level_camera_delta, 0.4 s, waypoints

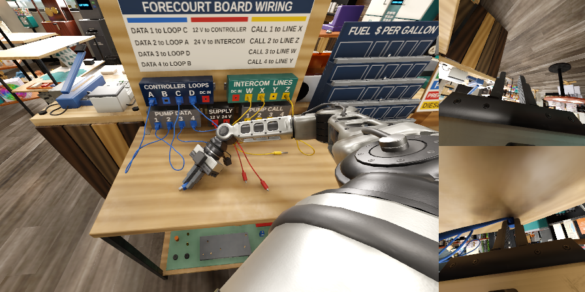R -103 454 305, -62 61 -49, 62 0 -78, 13. L -512 230 18, -41 76 50, -77 0 -64, 27. Base. Head -40 43. Camera 472, 0 68 73, 100 0 0

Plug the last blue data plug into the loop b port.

R497473500498507492491 L500500500 B500500500 E500500
